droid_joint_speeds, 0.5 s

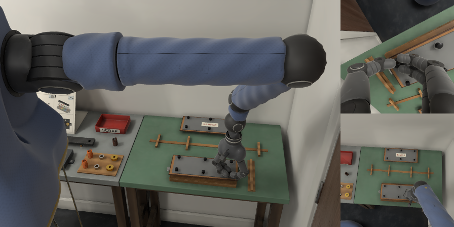R joints 47 96 -92 110 -45 -10 47, 353 -721 867, 1 1 -100, 60 80 1, 3, tips 0 -15 158, 15 8 159, -15 14 160. Torso joints 906. Base. Camera -705 -554 1909, 82 5 -57, 4 -100 -3

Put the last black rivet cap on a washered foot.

[-0.01, -0.01, -0.01, -0.01, 0.02, 0.00, 0.00, 1.00, 0.000, 0.000, 0.000, 0.000, 0.000, 0.000, 0.000, 0.000, 0.000, 0.000, 0.000, 0.000, 0.000]
